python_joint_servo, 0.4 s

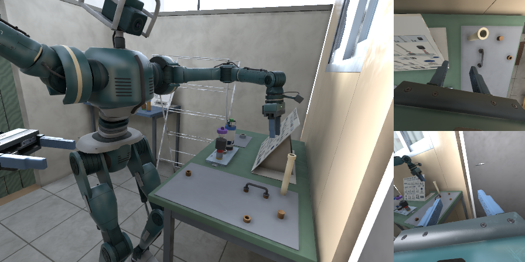R joints -9 128 -64 130 71 76 3, 319 -362 265, 82 57 -4, 57 -82 0, 80. L joints 98 46 -98 76 92 -79 28, 587 299 218, 19 -3 -98, -5 -100 2, 48. Torso joints 403. Base. Camera 766 -505 458, -54 78 -31, 81 59 7
right.servo_j([-0.148, 2.233, -1.119, 2.264, 1.241, 1.324, 0.049])
right.gripper.move(0.080)
left.servo_j([1.714, 0.804, -1.714, 1.335, 1.608, -1.372, 0.481])
left.gripper.move(0.048)
torso.move(0.403)
base.move(0.000, 0.000, 0.000)

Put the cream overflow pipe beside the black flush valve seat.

right.servo_j([-0.148, 2.233, -1.120, 2.265, 1.240, 1.324, 0.048])
left.servo_j([1.654, 0.483, -1.696, 0.931, 1.544, -1.329, 0.675])
